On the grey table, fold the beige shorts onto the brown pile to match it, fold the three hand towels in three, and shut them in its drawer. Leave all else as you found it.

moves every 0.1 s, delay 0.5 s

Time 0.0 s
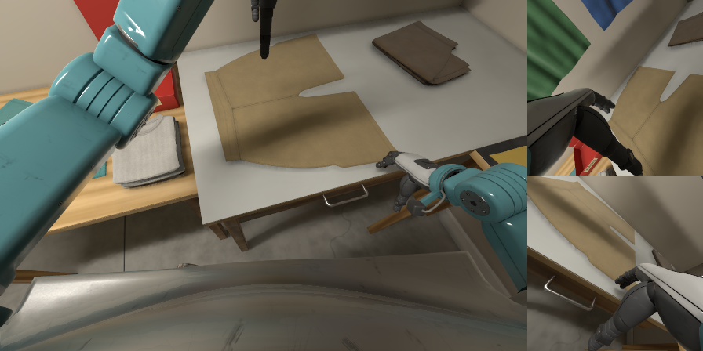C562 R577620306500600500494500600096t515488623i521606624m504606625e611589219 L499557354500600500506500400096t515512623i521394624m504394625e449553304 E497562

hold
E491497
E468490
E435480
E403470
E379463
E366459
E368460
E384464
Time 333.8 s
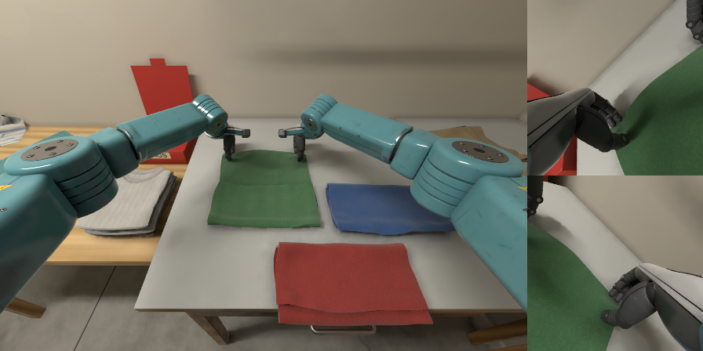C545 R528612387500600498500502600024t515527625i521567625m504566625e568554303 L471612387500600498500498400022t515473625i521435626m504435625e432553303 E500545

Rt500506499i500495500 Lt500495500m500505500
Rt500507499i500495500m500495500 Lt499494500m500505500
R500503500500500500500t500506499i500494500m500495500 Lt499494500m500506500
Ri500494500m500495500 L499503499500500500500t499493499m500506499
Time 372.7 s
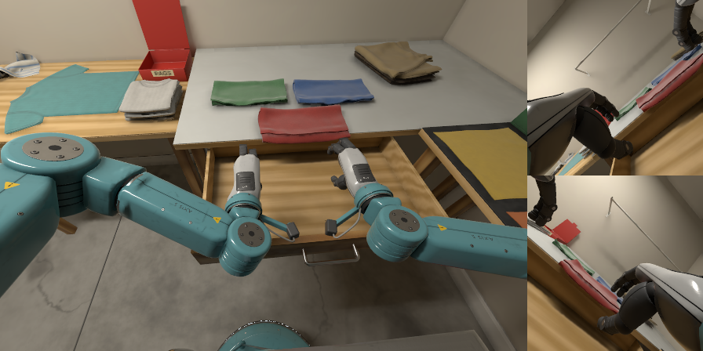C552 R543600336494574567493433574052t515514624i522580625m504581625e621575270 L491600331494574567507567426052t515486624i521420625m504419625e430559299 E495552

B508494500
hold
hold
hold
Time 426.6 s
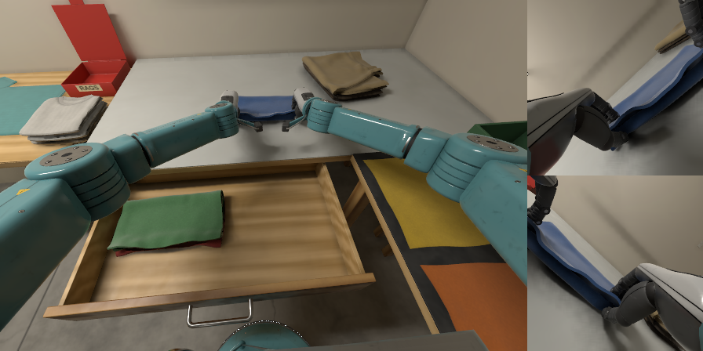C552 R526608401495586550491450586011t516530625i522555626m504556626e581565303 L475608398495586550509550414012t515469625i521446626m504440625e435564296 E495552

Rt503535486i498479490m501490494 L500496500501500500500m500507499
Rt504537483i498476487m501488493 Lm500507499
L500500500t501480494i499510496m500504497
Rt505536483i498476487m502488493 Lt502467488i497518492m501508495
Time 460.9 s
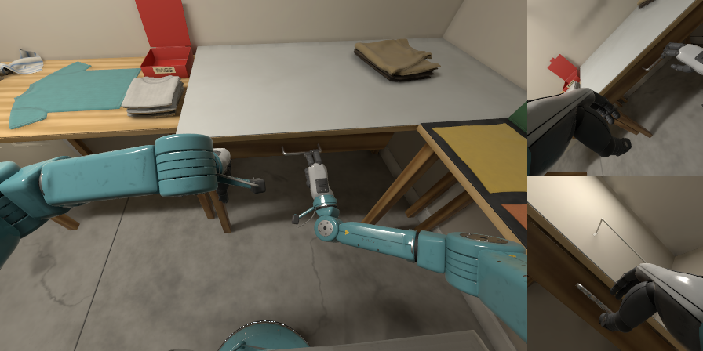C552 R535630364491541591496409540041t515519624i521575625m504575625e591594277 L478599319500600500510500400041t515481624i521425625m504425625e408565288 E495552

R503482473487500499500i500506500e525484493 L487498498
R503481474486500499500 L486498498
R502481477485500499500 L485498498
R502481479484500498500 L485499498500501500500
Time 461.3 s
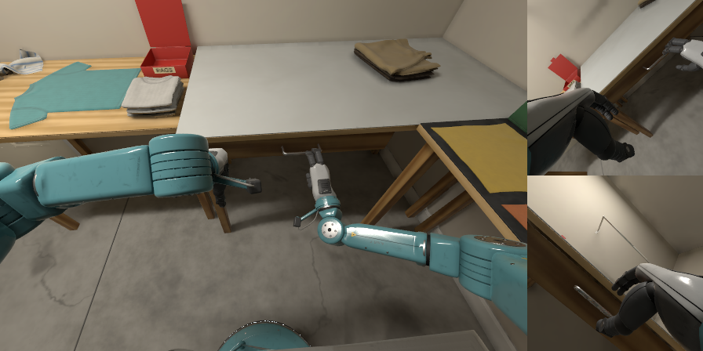C552 R536626357492551586495414550077t515501625i521593626m504593626e599591273 L475598318500600500510500400078t515499625i521407625m504407625e405565286 E495552

R501481481484500498500 L484499499
R501481482485500499500 L484499499
R502482483485500499500 L484498499
R502483484484500499500 L484498498
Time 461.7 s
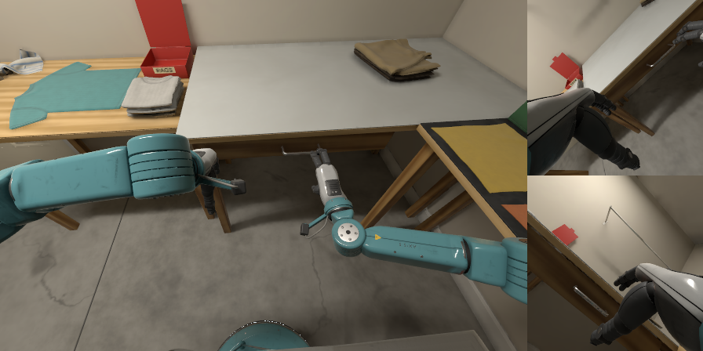C552 R537620346493565575494424565090t515494624i521599626m504599625e609584271 L470598317500600500510500400090t515505624i521401625m504401625e400564283 E495552

R501483486484500498500 L484499498
R501484489486500498500e502485512 L485500499
R501486491487500499500e501486512 L486499499e487493490
R500488493489500499500e499489510 L488499499
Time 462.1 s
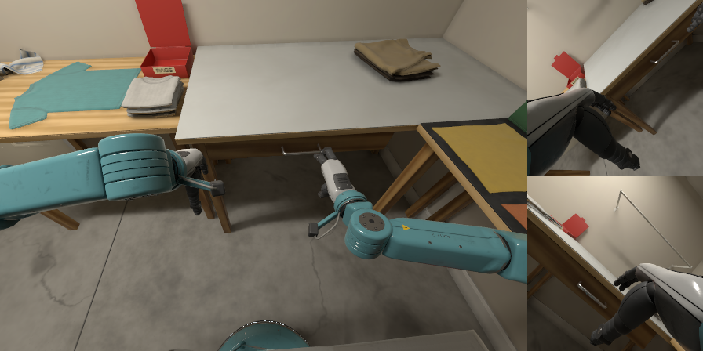C552 R538612337494581558493441581090t515494624i521599626m504599625e614578271 L463597316500600500509500400090t515505624i521401625m504401625e393563278 E495552

R500490495491500499500 L490499499
R500493497493500499500 L492500500
R500495498495500500500 L494500500
R500497499497500500500
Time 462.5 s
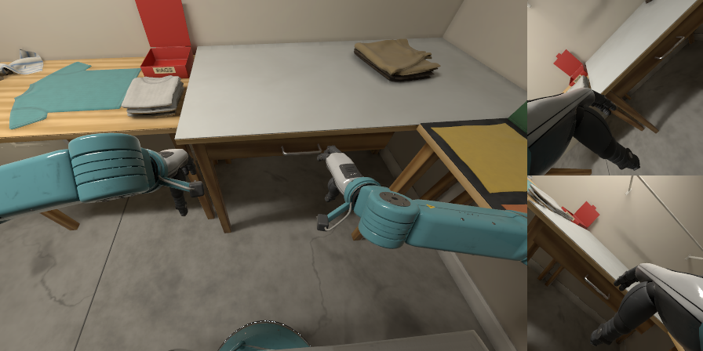C552 R539605330496593537491463592090t515494624i521599626m504599625e615572276 L456596315500600500509500400090t515505624i521401625m504401625e387561273 E495552

hold
hold
hold
hold
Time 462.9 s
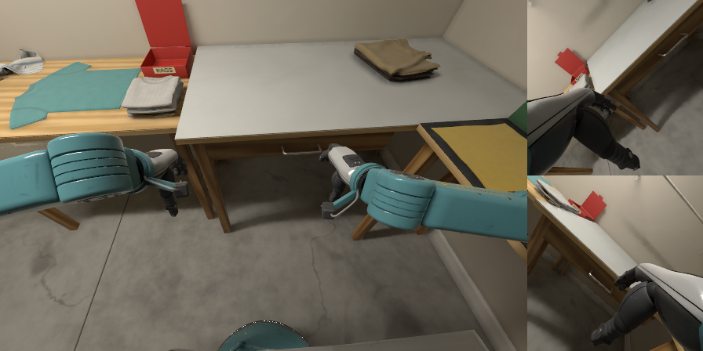C552 R539602328498596527491472596090t515494624i521599626m504599625e615569278 L452596315500600500509500400090t515505624i521401625m504401625e384559270 E495552

hold
hold
L501500501
hold
L500500500
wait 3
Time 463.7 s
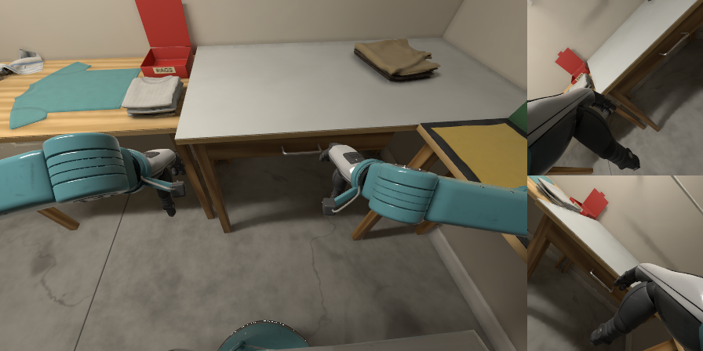C552 R539601328498597526491474596090t515494624i521599626m504599625e615569279 L452596315500600500509500400090t515505624i521401625m504401625e384559270 E495552

hold
hold
hold
hold
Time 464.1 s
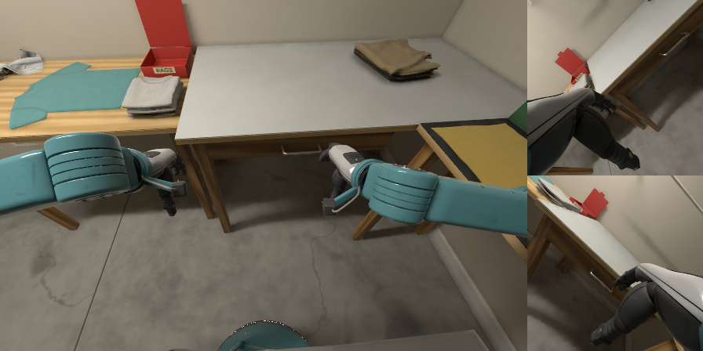C552 R539601328498597526491474596090t515494624i521599626m504599625e615569279 L452596316500600500509500400090t515505624i521401625m504401625e384559270 E495552

hold
hold
hold
hold
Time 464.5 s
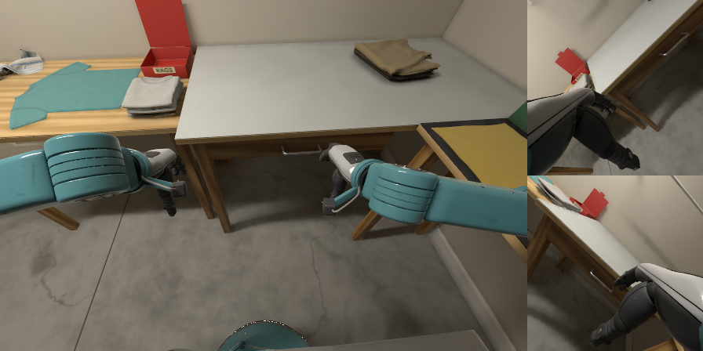C552 R539602328498597526491474596090t515494624i521599626m504599625e615569279 L452596315500600500509500400090t515505624i521401625m504401625e384559270 E495552

done
